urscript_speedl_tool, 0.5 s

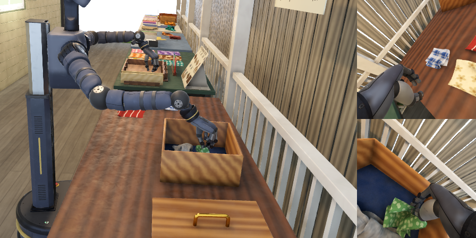R 154 575 1336, 8 100 0, 100 -8 2, 0, tips 13 36 125, 23 49 125, 7 52 126, -10 43 56, -22 42 51. L -140 500 2340, -1 100 0, -91 -1 41, 21, tips 16 -29 124, 23 -65 125, 7 -65 125, -10 -40 66, -21 -39 60. Base. Camera 686, 3 33 94, 100 -8 0

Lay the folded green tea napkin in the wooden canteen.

speedl(in_tool([-0.001, 0.036, 0.039, -0.09, 0.00, 0.00]), a=5) # right
rq_move(255) # right
set_thumb([0.000, 0.000, 0.000]) # right
set_index([0.000, 0.000, 0.000]) # right
set_middle([0.000, 0.000, 0.000]) # right
set_ring([0.000, 0.000, 0.000]) # right
set_little([0.000, 0.000, 0.000]) # right
speedl(in_tool([0.000, 0.000, 0.000, 0.00, 0.00, 0.00]), a=5) # left
rq_move(199) # left
set_thumb([0.000, 0.000, 0.000]) # left
set_index([0.000, 0.000, 0.000]) # left
set_middle([0.000, 0.000, 0.000]) # left
set_ring([0.000, 0.000, 0.000]) # left
set_little([0.000, 0.000, 0.000]) # left
set_base([0.000, 0.000, 0.000])
